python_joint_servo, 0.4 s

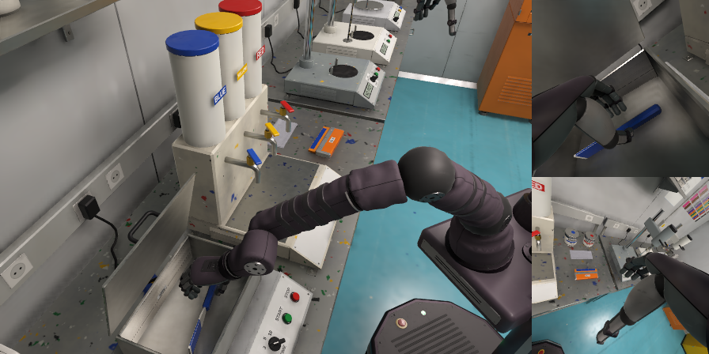R joints -64 21 -9 68 -38 84 51, 484 70 1455, 0 0 -100, 100 0 0, 114, tips 15 -24 137, 21 109 141, 4 109 141, -13 110 136, -28 111 118. L joints -77 -25 -141 94 -24 5 -7, 250 849 977, 9 11 -99, -61 -78 -14, 35, tips 15 -17 139, 21 -67 140, 4 -67 140, -13 -67 136, -27 -70 121. Torso joints 589. Camera -318 940 1839, 69 -31 -66, -41 -91 0
right.servo_j([-1.117, 0.375, -0.159, 1.185, -0.656, 1.469, 0.884])
right.gripper.move(0.114)
right.move_thumb(0.015, -0.024, 0.137)
right.move_index(0.021, 0.109, 0.141)
right.move_middle(0.004, 0.109, 0.141)
right.move_ring(-0.013, 0.110, 0.136)
right.move_little(-0.028, 0.111, 0.118)
left.servo_j([-1.346, -0.439, -2.457, 1.636, -0.412, 0.093, -0.121])
left.gripper.move(0.035)
left.move_thumb(0.015, -0.017, 0.139)
left.move_index(0.021, -0.067, 0.140)
left.move_middle(0.004, -0.067, 0.140)
left.move_ring(-0.013, -0.067, 0.136)
left.move_little(-0.027, -0.070, 0.121)
torso.move(0.589)

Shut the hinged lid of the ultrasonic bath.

left.servo_j([-1.154, -0.307, -2.220, 1.587, -0.343, 0.277, -0.160])
left.move_index(0.020, -0.067, 0.140)
left.move_middle(0.004, -0.066, 0.140)
left.move_ring(-0.013, -0.066, 0.136)
